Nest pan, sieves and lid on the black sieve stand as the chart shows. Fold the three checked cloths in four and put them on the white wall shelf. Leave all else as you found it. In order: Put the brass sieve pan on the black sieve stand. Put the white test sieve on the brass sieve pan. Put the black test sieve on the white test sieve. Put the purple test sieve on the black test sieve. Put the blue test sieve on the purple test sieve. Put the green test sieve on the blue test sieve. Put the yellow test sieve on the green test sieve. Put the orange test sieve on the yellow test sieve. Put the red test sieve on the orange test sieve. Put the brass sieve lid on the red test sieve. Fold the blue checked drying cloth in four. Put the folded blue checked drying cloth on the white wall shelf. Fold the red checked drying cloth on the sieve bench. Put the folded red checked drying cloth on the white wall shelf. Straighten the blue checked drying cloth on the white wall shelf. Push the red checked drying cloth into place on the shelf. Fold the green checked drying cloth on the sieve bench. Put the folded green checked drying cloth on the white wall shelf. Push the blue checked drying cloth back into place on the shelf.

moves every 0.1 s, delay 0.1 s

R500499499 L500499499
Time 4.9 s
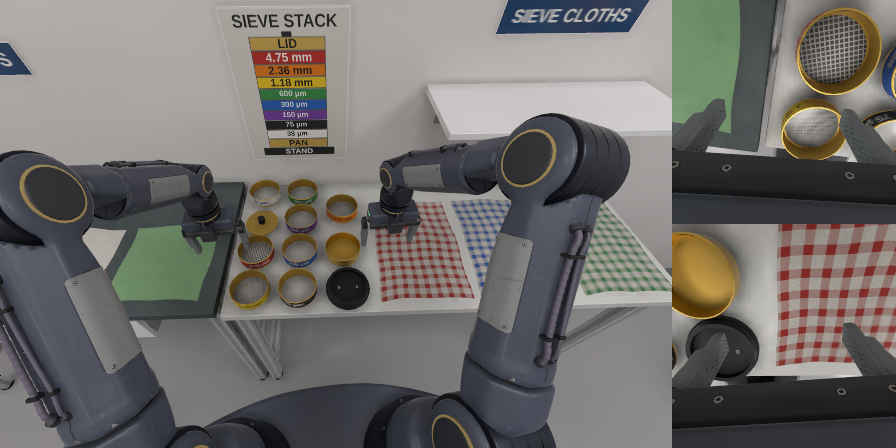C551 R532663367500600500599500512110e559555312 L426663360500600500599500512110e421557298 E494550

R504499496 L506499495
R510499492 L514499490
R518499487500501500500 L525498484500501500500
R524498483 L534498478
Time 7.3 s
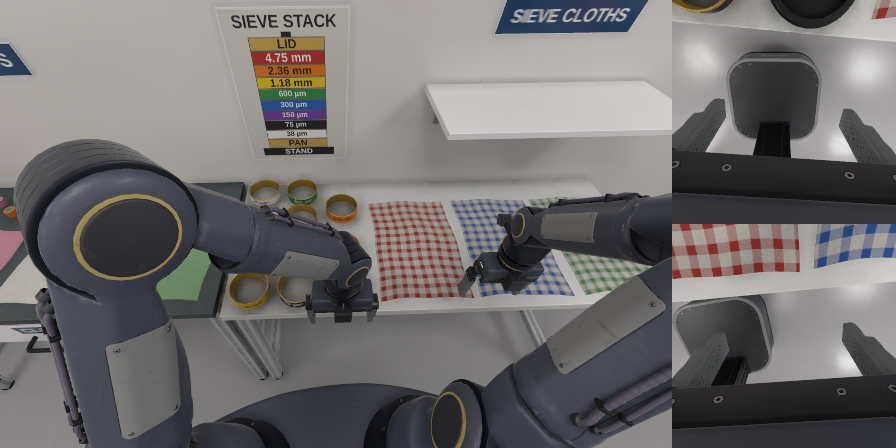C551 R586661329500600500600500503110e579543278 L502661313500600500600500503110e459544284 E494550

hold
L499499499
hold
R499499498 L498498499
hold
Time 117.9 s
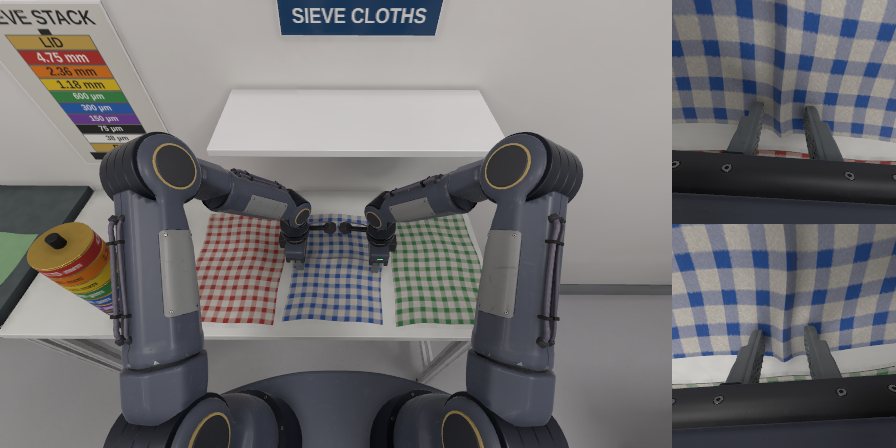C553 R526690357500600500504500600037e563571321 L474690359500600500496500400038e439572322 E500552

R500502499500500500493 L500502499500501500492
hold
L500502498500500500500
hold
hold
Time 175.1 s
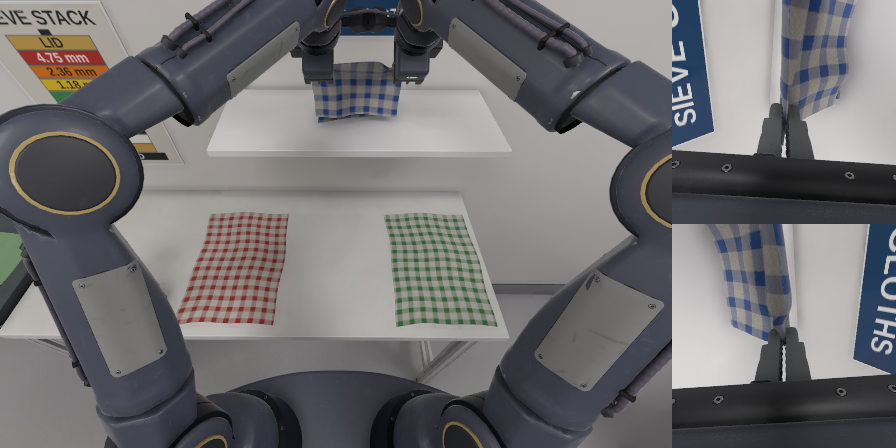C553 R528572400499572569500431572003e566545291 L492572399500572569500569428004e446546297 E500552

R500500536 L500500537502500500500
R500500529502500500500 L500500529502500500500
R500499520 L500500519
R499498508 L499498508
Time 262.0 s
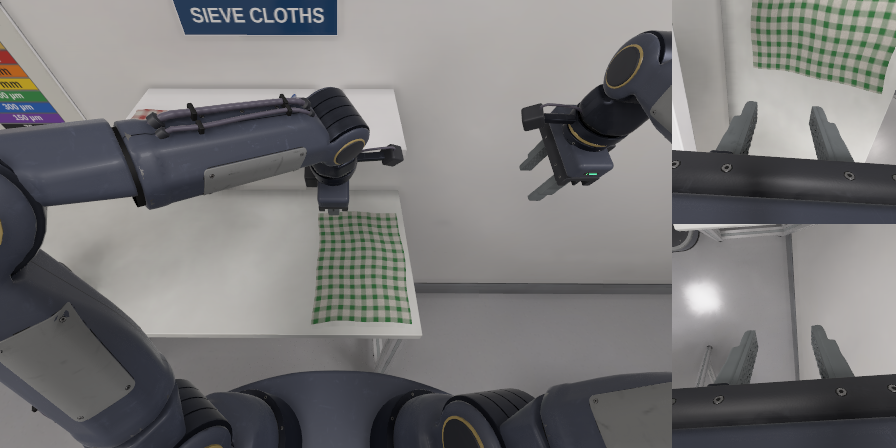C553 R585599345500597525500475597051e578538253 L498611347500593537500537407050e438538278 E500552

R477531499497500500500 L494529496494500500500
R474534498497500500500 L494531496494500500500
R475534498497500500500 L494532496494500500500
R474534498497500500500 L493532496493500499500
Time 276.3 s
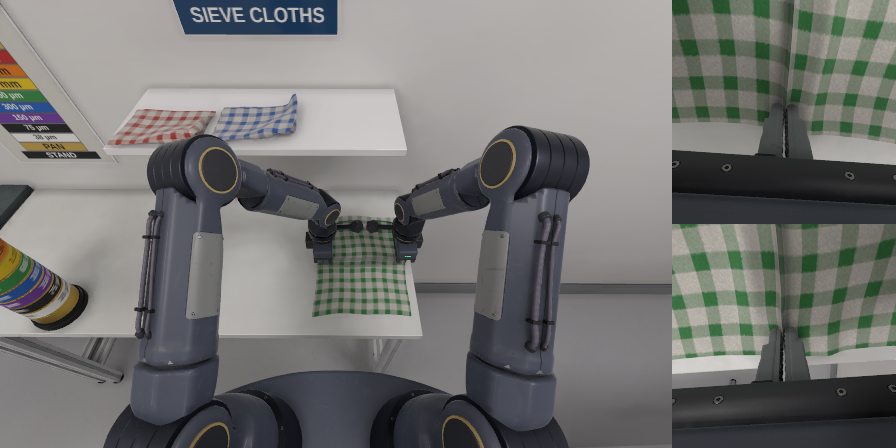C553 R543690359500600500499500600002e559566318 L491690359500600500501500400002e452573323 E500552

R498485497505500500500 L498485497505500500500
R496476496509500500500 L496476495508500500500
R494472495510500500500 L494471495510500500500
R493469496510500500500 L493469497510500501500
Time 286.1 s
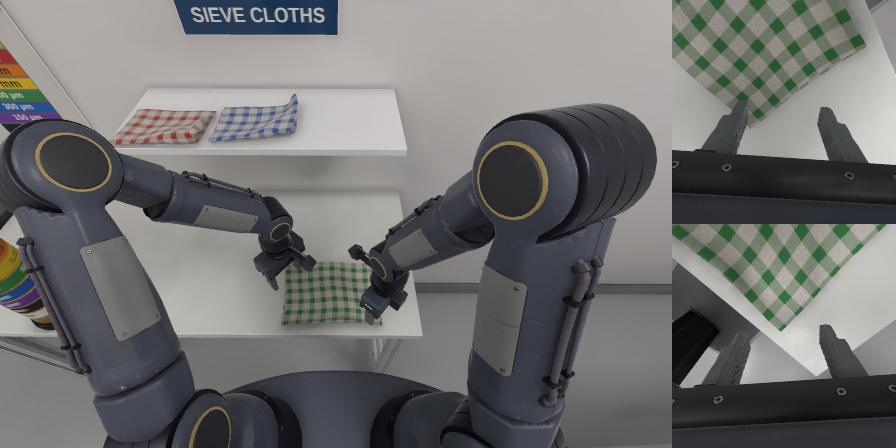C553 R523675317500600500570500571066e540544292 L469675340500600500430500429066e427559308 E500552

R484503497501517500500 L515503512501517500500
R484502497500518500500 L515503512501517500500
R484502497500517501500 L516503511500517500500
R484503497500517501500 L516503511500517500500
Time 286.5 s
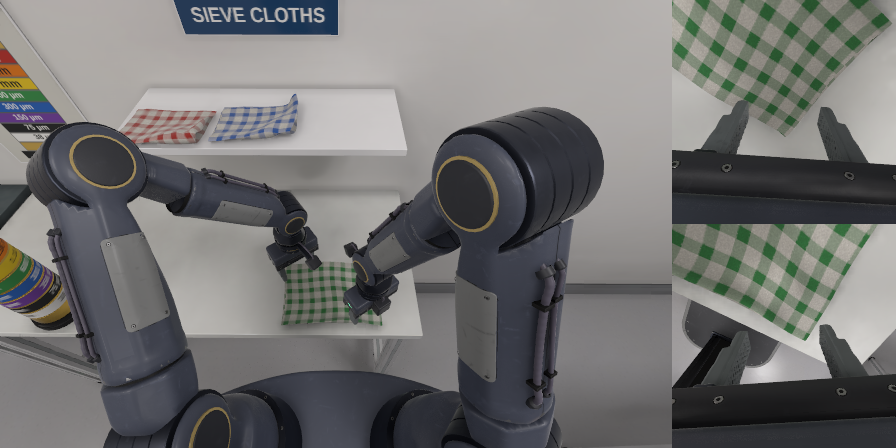C553 R517676316500600500585500553066e534545291 L475677344500600500416500447066e429562312 E500552

R484504498500517500500 L515503511500517500500
R483504498500517500500 L516504510500517500500
R481505498500517500500 L519505508501517500500
R476509499500517500500 L525508507501517500500
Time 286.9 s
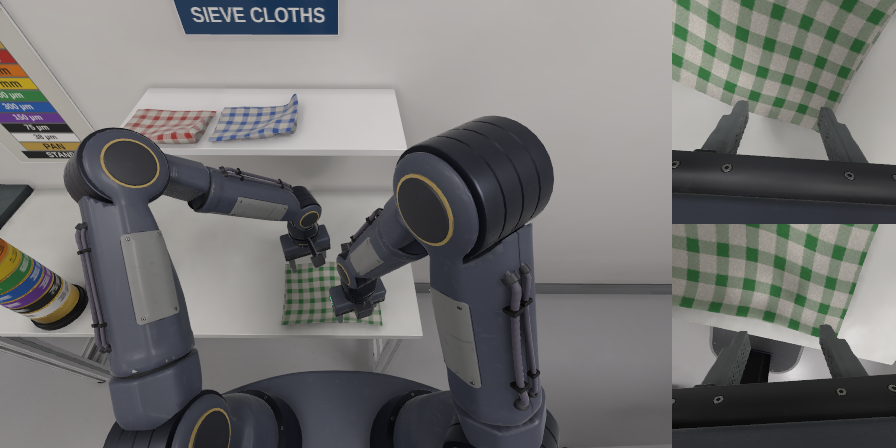C553 R509678315500600500596500529066e526546290 L482679349500600500405500470066e432568317 E500552

R470513500500517501500 L530511506500517500500
R473512500500514501500 L527511503500514500500
R481508500500509500500 L519508501501510500500
R490504500500505500500 L511504500501505499500
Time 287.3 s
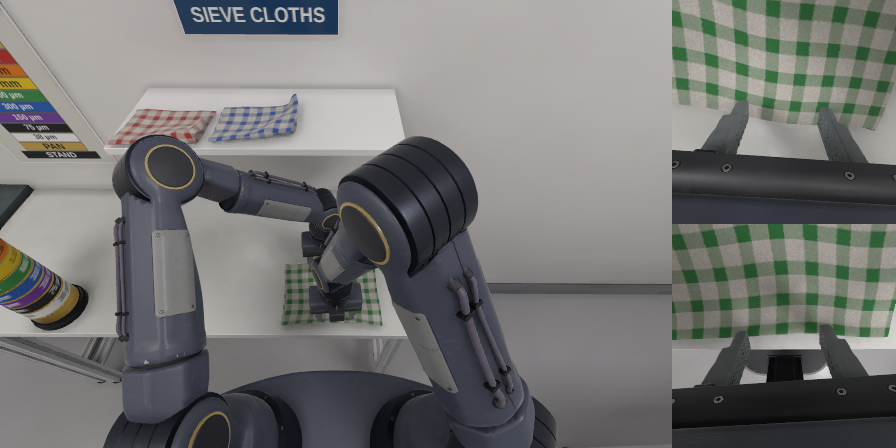C553 R498683315500600500600500507066e514551290 L493683351499600500400499493066e439574323 E500552

L504501500500502499500
R500499499
hold
hold
hold
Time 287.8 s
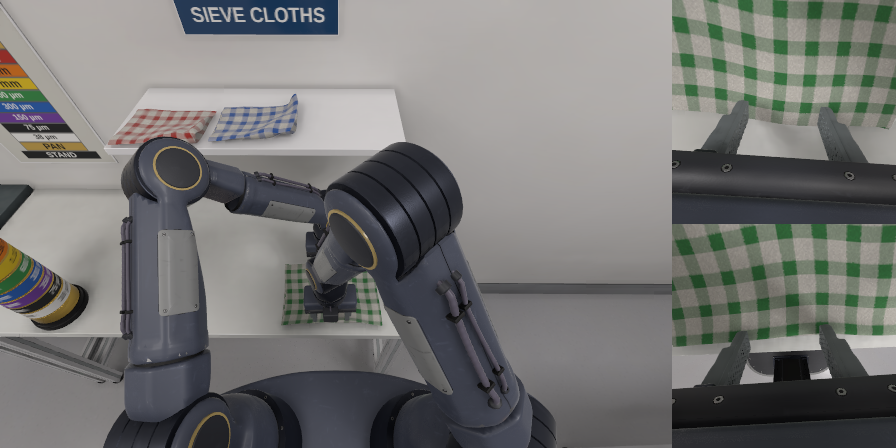C553 R496684316500600500600500504066e511553290 L495684352500600500400500496066e440576324 E500552

R500502500 L501501499
R500505500 L501504499
R501508499 L500508499
R501509499 L500509499
R500510499 L500509499
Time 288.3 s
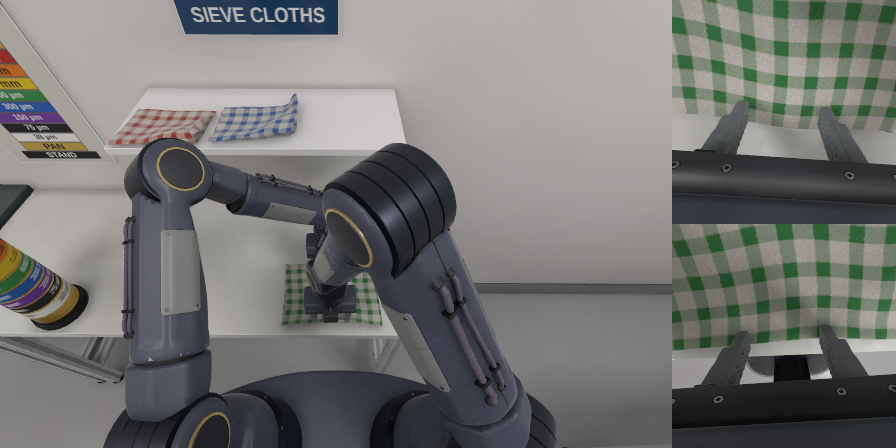C553 R496686316500600500600500504066e510555292 L495687352500600500400500496066e441578325 E500552

R500510499 L500509499
R501508499 L500508499
R501504499 L500505499
R501504499501500500500
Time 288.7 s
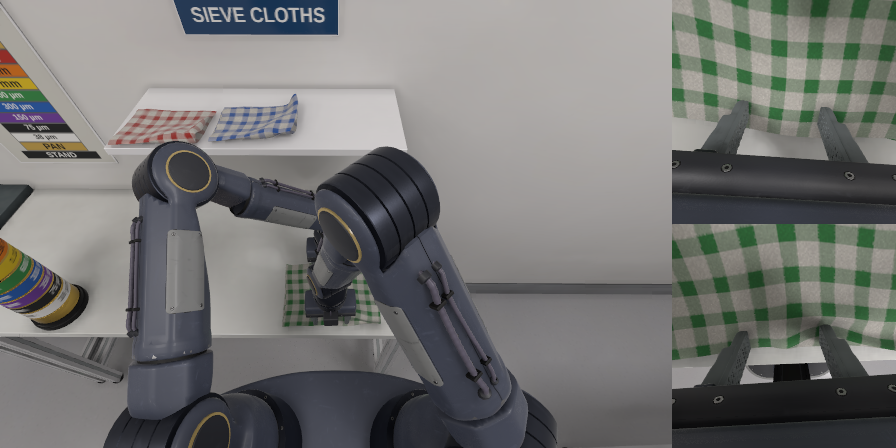C553 R496690316500600500600500504066e509557294 L495690352500600500400500496066e442579326 E500552

hold
hold
R501503499500500500494 L500504499500500500494
hold
hold
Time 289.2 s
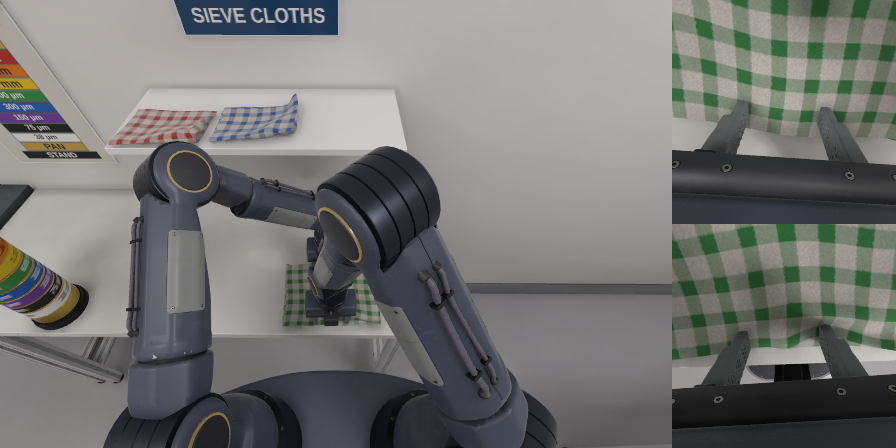C553 R496690316500600501600500504066e509557294 L495690352500600501400500496066e442579327 E500552

hold
hold
hold
R500503499499500500496 L500504499500500500496
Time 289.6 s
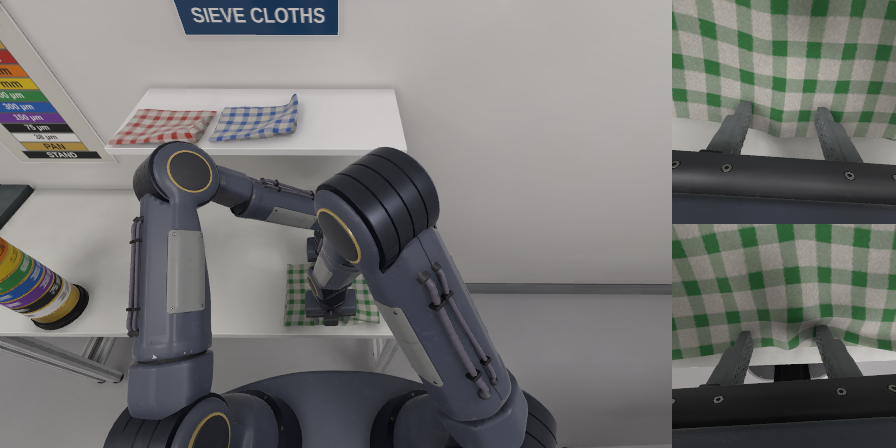C553 R496690316500600501600500504060e509557294 L495690352500600501400500496061e442579327 E500552

hold
R501503499500500500495 L500504499500500500495
hold
R501503499500500500496 L500504499499500500495
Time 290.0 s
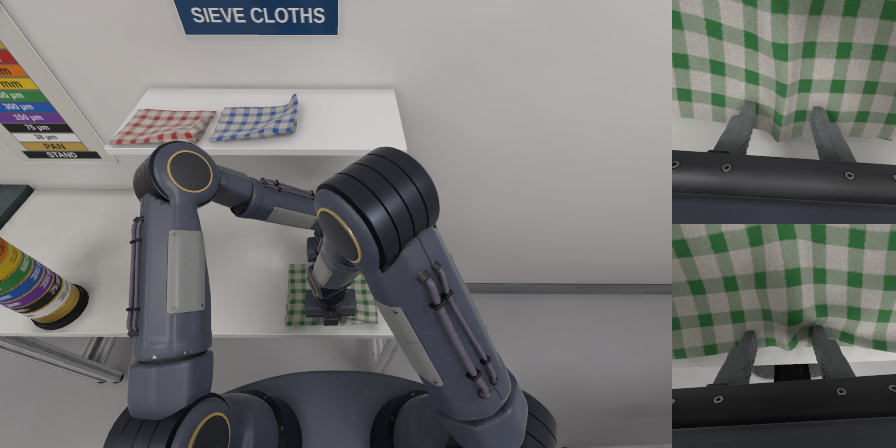C553 R496690316500600500600500504052e509557294 L495690352500600501400500496052e442579327 E500552

hold
R501503499500500500495 L499504498500500500496
hold
R501503499500500500495 L499504498500500500495
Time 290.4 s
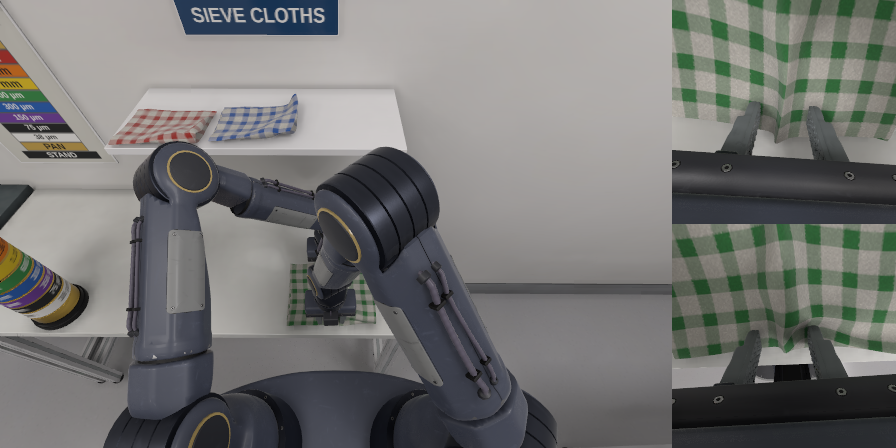C553 R496690316500600501600500504044e509557294 L495690352500600501400500496044e442579327 E500552

hold
R501503499500500500495 L500504499499500500495
hold
R501503498499500500495 L500504499500500500496
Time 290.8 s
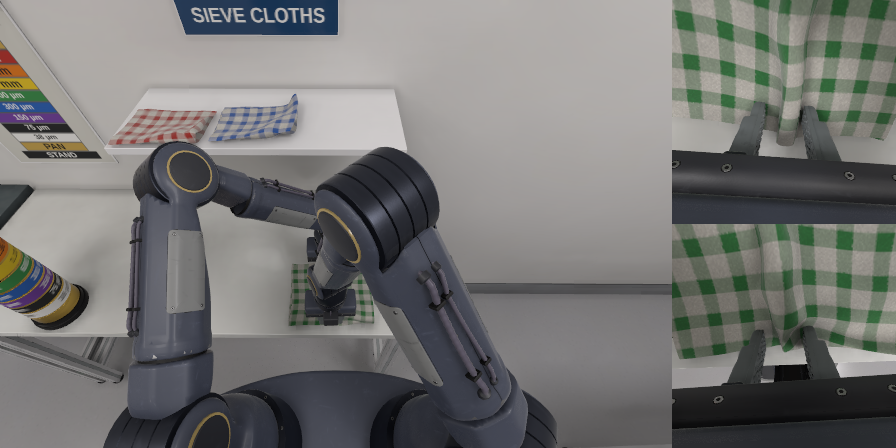C553 R496690316500600501600500504035e509557294 L495690352500600500400500496035e442579327 E500552

hold
R501503499500500500495 L500504498500500500494
hold
R501503498500500500495 L499504498500500501496
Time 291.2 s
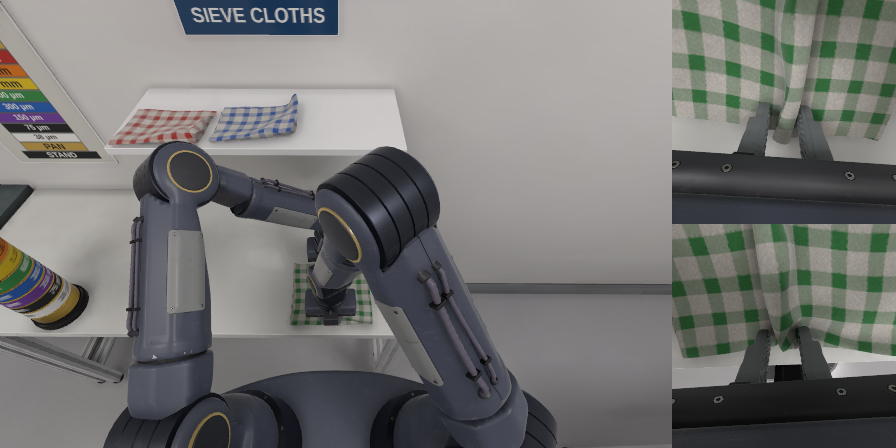C553 R496690316500600500600500504026e509557294 L495690352500600501400500496026e442579327 E500552

hold
R501503498500500500495 L499504499499500500495
hold
R501503499499500500495 L499504499500500500495
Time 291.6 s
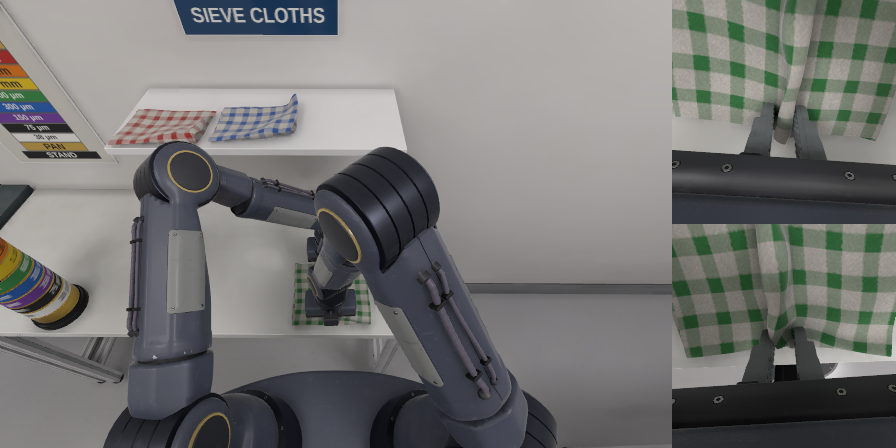C553 R496690316500600501600500504018e509557294 L495690352500600500400500496018e442579327 E500552

hold
R500503499500500500493 L499504498500500501493
R500503499500500500493 L499504498500500501493
R501503498 L499504499500500500494
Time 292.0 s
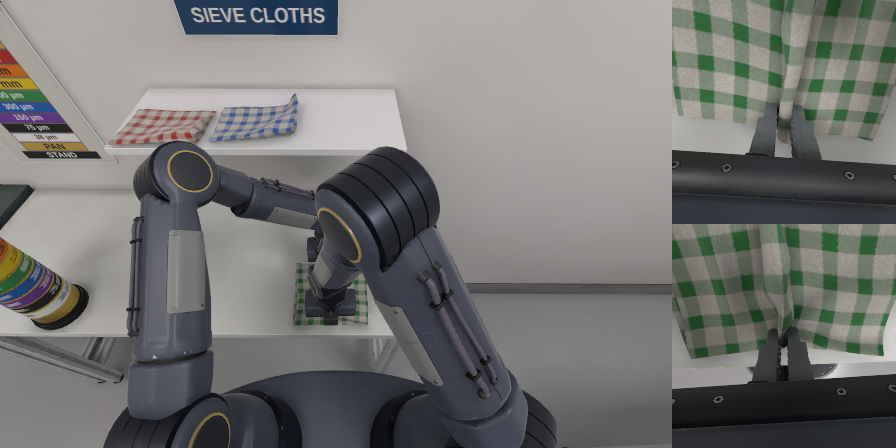C553 R496690316500600501600500504006e509557294 L495690352500600501400500496012e442579327 E500552

L499504499499500500494
L499504499499500501494
hold
hold
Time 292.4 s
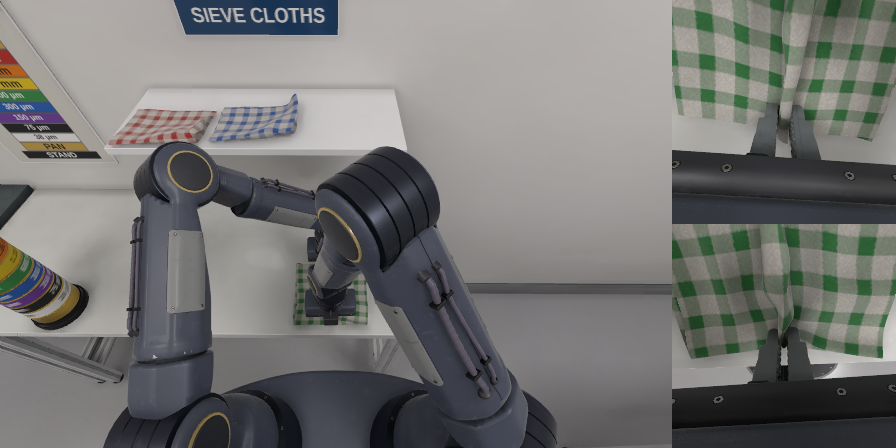C553 R496690316500600501600500504006e509557294 L495690352500600500400500496011e442579327 E500552

L499504499500500500500
hold
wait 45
R501501498 L499502499
R501500498 L499500499
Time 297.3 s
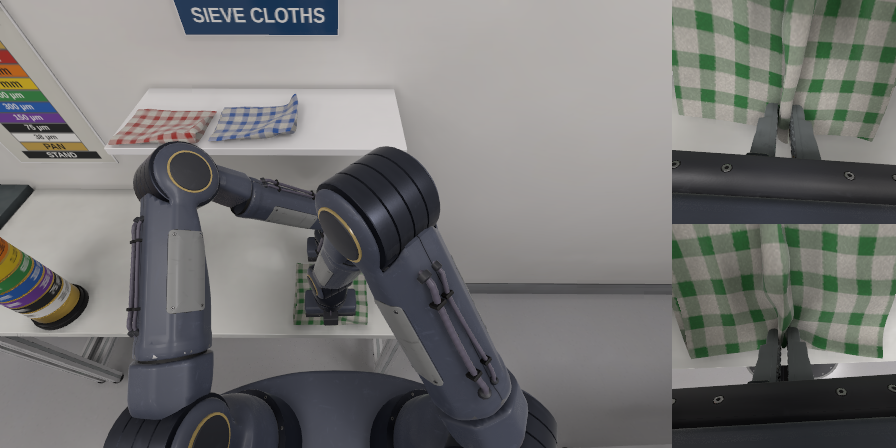C553 R496690316500600501600500504006e509557294 L495690352500600500400500496011e442579327 E500552

R501500498
hold
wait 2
L499499499
L499498499500500500510
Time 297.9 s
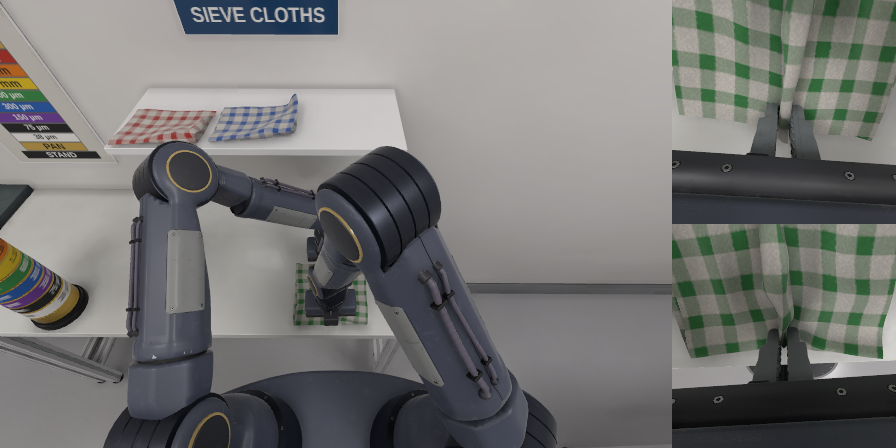C553 R496690316500600500600500504006e509557294 L495689352500600500400500496011e442579326 E500552

L500499499500500500508
hold
hold
hold
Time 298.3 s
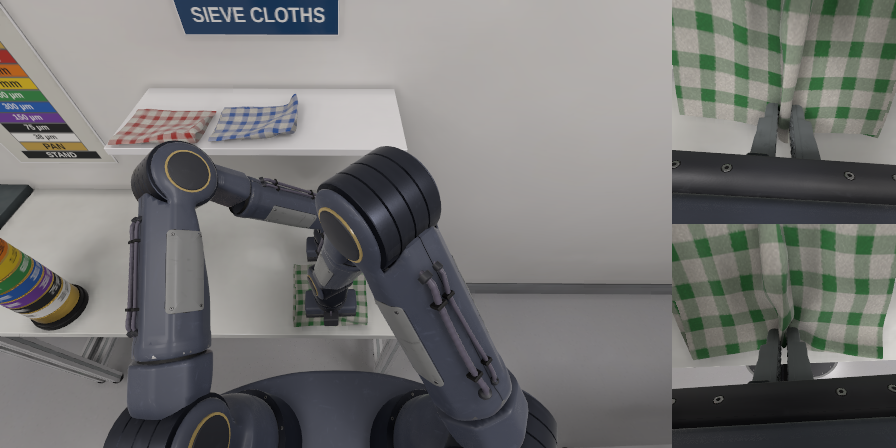C553 R496690316500600500600500504006e509557294 L495689352500600500400500496018e442579326 E500552

hold
L501499499
L502499499
L504500499
L503502499
L501504500
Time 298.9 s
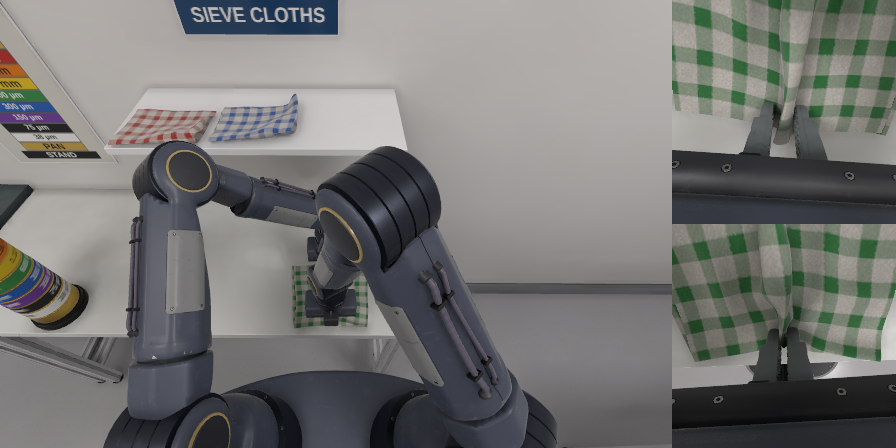C553 R496690316500600500600500504006e509557294 L496689352500600500400500496019e442579326 E500552

hold
hold
L500502499500500500490
L500502499500500500490
L500502499500500500490
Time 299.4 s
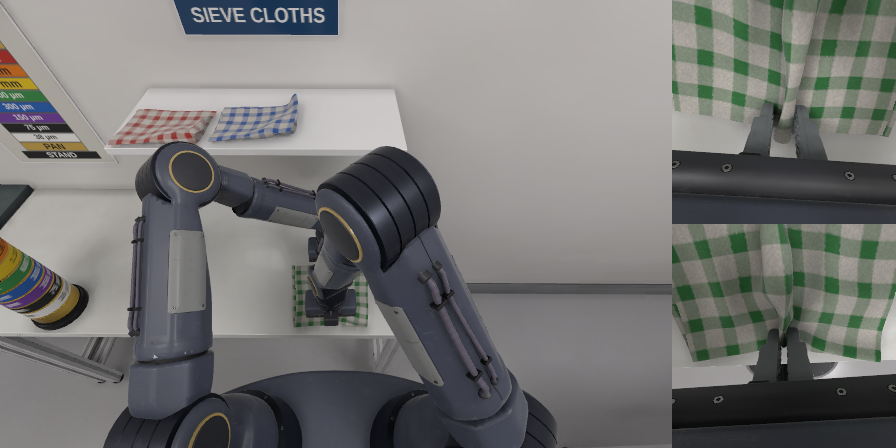C553 R496690316500600500600500504006e509557294 L496690352500600500400500496019e443579327 E500552

hold
L500502499500500500494
L500502499500500500494
L500502499500500500495
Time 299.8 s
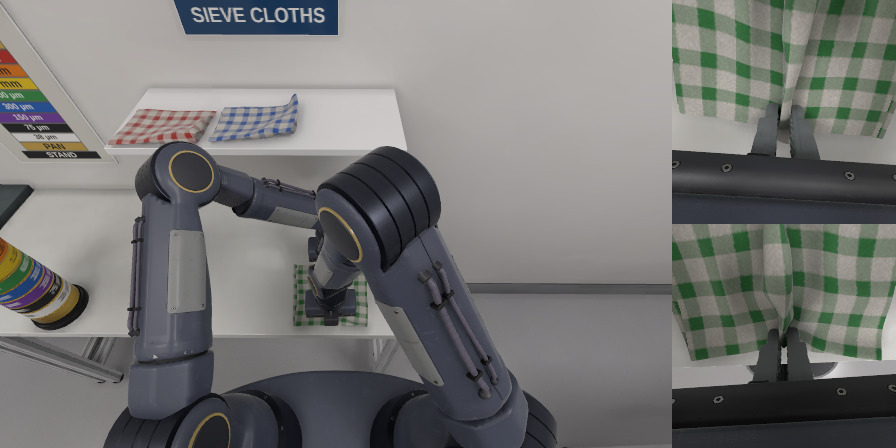C553 R496690316500600500600500504006e509557294 L496690352500600500400500496009e443579327 E500552

L500502499500500500495
L500502499500500500495
L499501499
L498500499
L498500499
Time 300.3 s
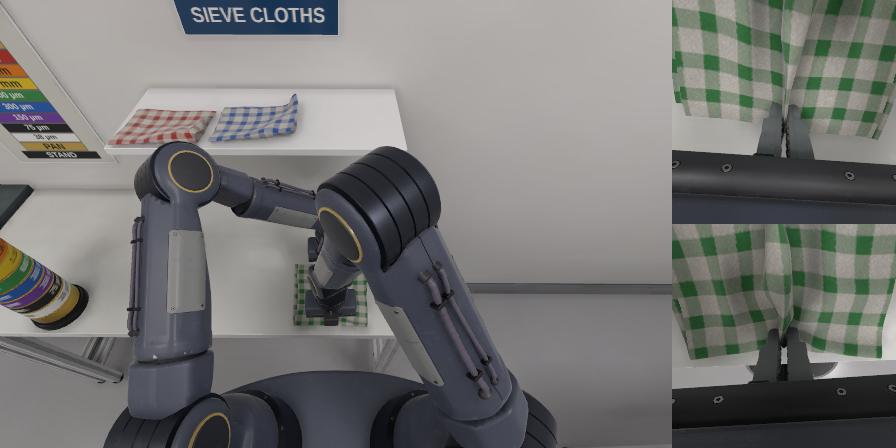C553 R496690316500600500600500504006e509557294 L496690352500600500400500496004e442579326 E500552

L498500499
L499500499500500501490
hold
hold
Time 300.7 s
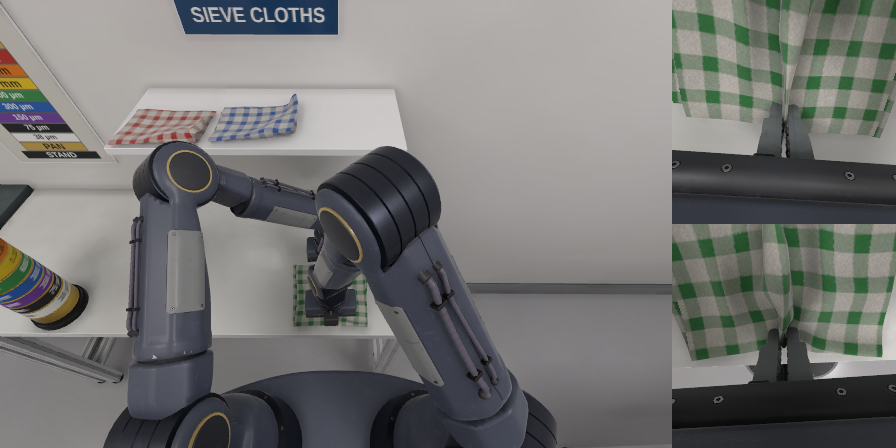C553 R496690316500600500600500504006e509557294 L495690352500600500400500496004e442579326 E500552

hold
R501491499 L500492499
R501482498500498500500 L499482498501499500500
R504473496500494500500 L497473496501494500500
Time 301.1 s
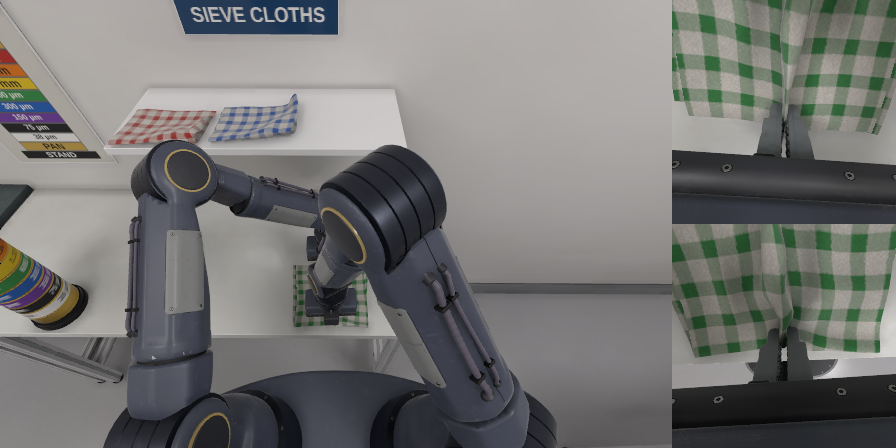C553 R497687316500600500600500504005e510556293 L495687352500600500400500496004e442578326 E500552

R507468496500490500495 L495468494500489500500
R508468497500488500500 L494467494499488500500
R509472498500488500500 L494471495500488500500
R510476499500486499500 L493476496500486500500
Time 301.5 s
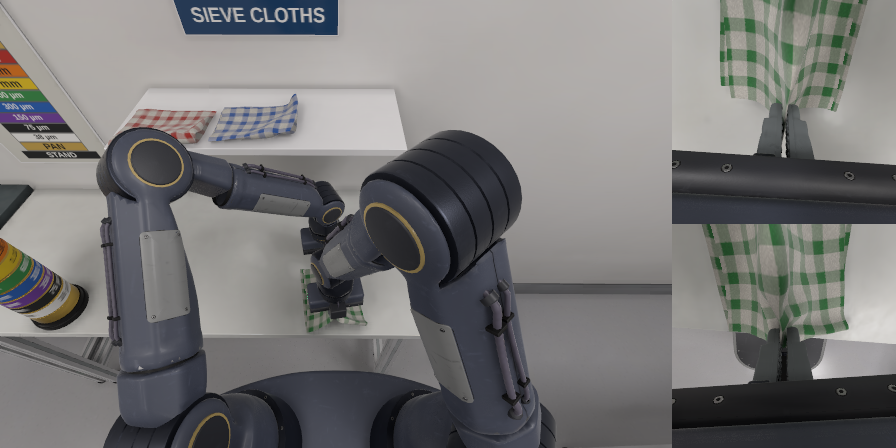C553 R500673315499600500598501521005e521545284 L492673350500600501402500479004e438567318 E500552

R511479500500485499500 L493480496500485500500
R511481501500485500500e519490492 L492481495500485500500
R511480502500484500500e520491492 L492480494500484500500
R510479503500484500500 L493478494500484500500
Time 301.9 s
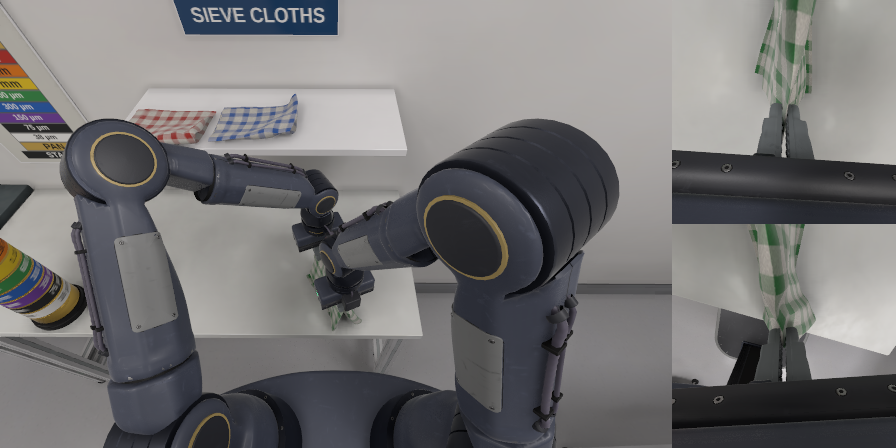C553 R504665315500600500591500541003e528541281 L489665348500600501409500459004e435562314 E500552

R510478504500485500500 L494478494500485500500
R511476505500485500500 L495476494499485500500
R510476505501485500500 L495476494499485500500
R510476506501485499500 L496476494500485500500
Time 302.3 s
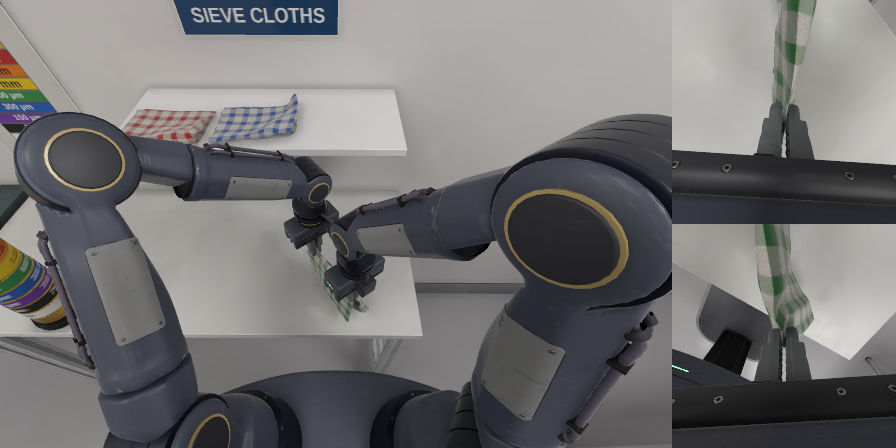C553 R508655317500600500579500561003e539537277 L486655346500600500420500439004e433556307 E500552

R510475507501485498500 L496475494502484499500
R509476508503485497500 L497476495503485497500
R509478508505486496500 L497477496504486496500
R509477510506486495500 L497476496505486496500
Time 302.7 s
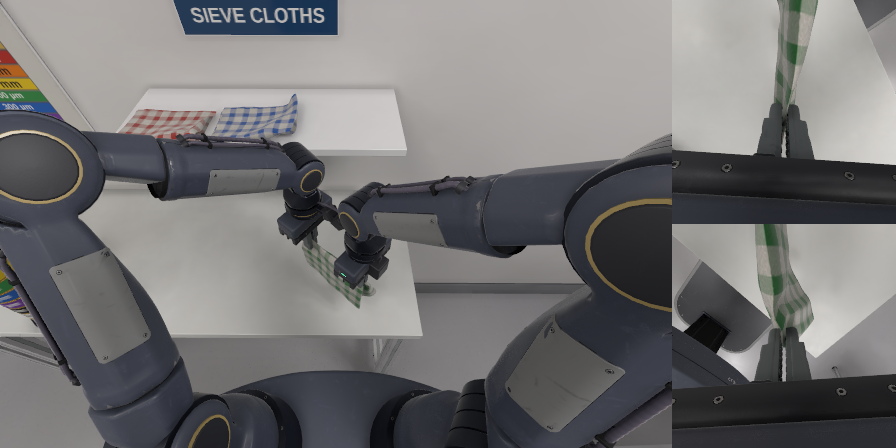C553 R513643322503600505561494579003e549535271 L485643344504600505439506421004e430548296 E500552

R508475511506486496500 L499475496506486496500
R508474511506486496500 L500474497506486496500
R508474512506486496500 L500474496506486497500
R508474512506486497500 L500473496506486497500
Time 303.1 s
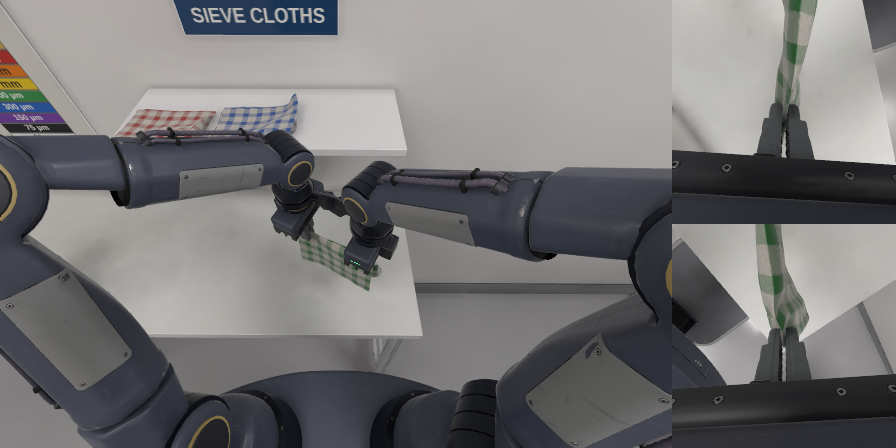C553 R516632327507599515543484589003e556534267 L484632343507599515458517411004e428543285 E500552

R508474512506486497500 L501473497506486498500
R507474513507486497500 L501474497506487498500
R506473513507486498500 L501474496507486498500
R505474513507487499500 L502474496507486498500
